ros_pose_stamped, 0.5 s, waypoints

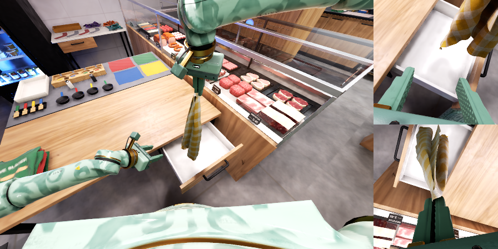R 436 -68 1263, 16 -8 -98, 43 90 0, 2. L 364 119 994, 48 -51 -71, -72 -70 2, 58. Base. Head -4 52. Camera 103 -5 1513, 62 -4 -78, -7 -100 0
right_pose: {position: {x: 0.4361, y: -0.0681, z: 1.2628}, orientation: {x: 0.220, y: 0.971, z: -0.020, w: 0.086}}
right_gripper: {position: 0.0023}
left_pose: {position: {x: 0.3640, y: 0.1190, z: 0.9936}, orientation: {x: 0.853, y: -0.357, z: 0.346, w: 0.155}}
left_gripper: {position: 0.0584}
base: {forward: 0.0000, left: 0.0000, turn_left: 0.000}
head: {pan: -0.071, tilt: 0.901}

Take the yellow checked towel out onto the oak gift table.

right_pose: {position: {x: 0.4360, y: -0.0681, z: 1.2629}, orientation: {x: 0.221, y: 0.971, z: -0.020, w: 0.086}}
right_gripper: {position: 0.0000}
left_pose: {position: {x: 0.3631, y: 0.1046, z: 0.9913}, orientation: {x: 0.820, y: -0.393, z: 0.369, w: 0.193}}
left_gripper: {position: 0.0854}
base: {forward: 0.0001, left: 0.0000, turn_left: 0.000}
